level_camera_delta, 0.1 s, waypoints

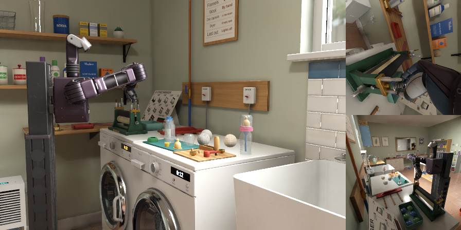R -243 94 1983, 39 87 31, -62 0 78, 15, tips 12 24 105, 18 50 106, 3 53 105, -11 44 102, -24 46 91. Base. Camera 1157, 0 9 100, 100 0 0

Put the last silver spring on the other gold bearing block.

R500516500500501500486t501512497i500495499m501497499r500501500l500500500 B500500500
